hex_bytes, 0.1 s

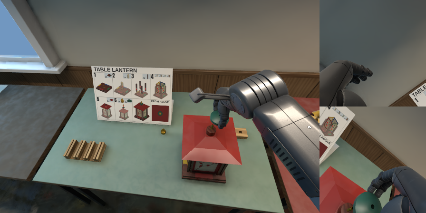R 158 416 319, 1 100 0, 13 0 99, 50, tips 15 13 124, 24 78 125, 6 78 125, -10 43 56, -22 42 51. L -448 164 393, 11 87 49, -19 50 -85, 96, tips 15 12 123, 21 -106 124, 4 -106 125, -13 -107 122, -28 -104 102. Base. Camera 750, -5 75 66, 100 6 0

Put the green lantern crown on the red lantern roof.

82B7FD86A800800800A028008008008008008008008008008008008008008008007FD7FE804800800800000800800800800800800800800800800800800800800800800800800
